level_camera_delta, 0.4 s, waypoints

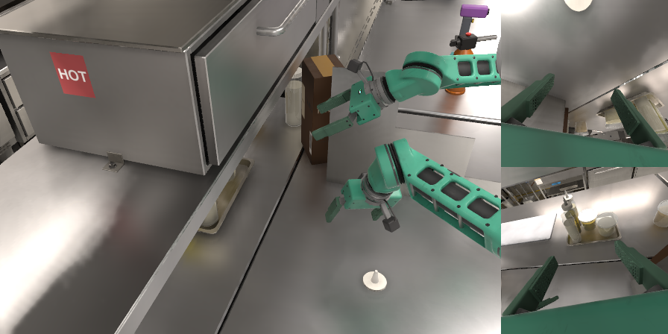R 132 596 926, -82 54 19, 21 -1 98, 104. L 195 773 786, -21 91 37, -97 -16 -16, 104. Base. Camera 900, -4 62 79, 100 6 0

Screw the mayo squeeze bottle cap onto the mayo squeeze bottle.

R491501511508500537500 L501500499520414465500
